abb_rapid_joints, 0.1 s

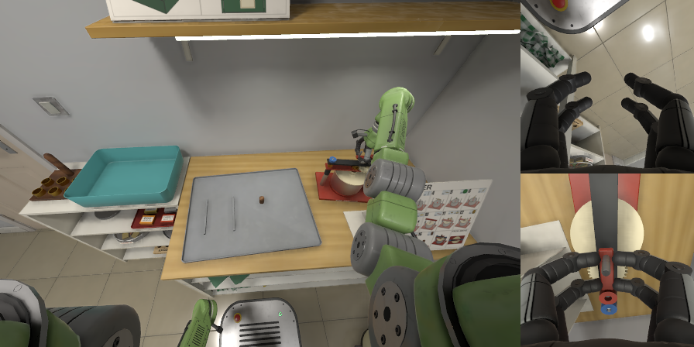R joints 27 48 38 19 48 -133 31, 615 -474 1073, 0 -1 -100, 99 -16 0, 11, tips 18 -14 129, 18 13 129, -18 14 129, -18 -14 129. L joints -2 -17 -13 71 147 57 148, 130 255 546, -9 24 -97, -83 51 21, 40, tips 18 28 147, 18 -28 147, -18 -28 147, -18 28 147. Torso joints 781. Base. Camera 109 -7 1623, 64 -4 -77, -7 -100 0
T_ROB_R: MoveAbsJ [27.1,48.1,38.3,18.9,48.3,-132.6,30.8], vmax, fine, tool0;
T_ROB_R: g_MoveTo 11.2;
T_ROB_R: Set_thumb [18.3,-14.1,129.1];
T_ROB_R: Set_index [18.4,13.1,129.0];
T_ROB_R: Set_middle [-18.4,13.6,129.2];
T_ROB_R: Set_ring [-18.4,-13.6,129.3];
T_ROB_L: MoveAbsJ [-1.9,-17.1,-12.5,70.7,146.5,56.7,147.5], vmax, fine, tool0;
T_ROB_L: g_MoveTo 39.9;
T_ROB_L: Set_thumb [18.4,28.1,146.7];
T_ROB_L: Set_index [18.4,-27.8,146.5];
T_ROB_L: Set_middle [-18.4,-27.8,146.5];
T_ROB_L: Set_ring [-18.4,27.7,146.5];
Set_torso [781.2];
Set_base [0.0,0.0,0.0];

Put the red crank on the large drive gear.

T_ROB_R: MoveAbsJ [27.2,47.8,38.1,19.1,48.1,-132.3,30.4], vmax, fine, tool0;
T_ROB_R: g_MoveTo 0.0;
T_ROB_R: Set_thumb [18.3,-11.1,128.1];
T_ROB_R: Set_index [18.4,6.1,127.0];
T_ROB_R: Set_middle [-18.4,5.6,125.2];
T_ROB_R: Set_ring [-18.4,-4.6,125.3];
T_ROB_L: g_MoveTo 39.6;
T_ROB_L: Set_index [18.4,-27.6,146.7];
T_ROB_L: Set_middle [-18.4,-27.6,146.7];
T_ROB_L: Set_ring [-18.4,28.3,146.7];
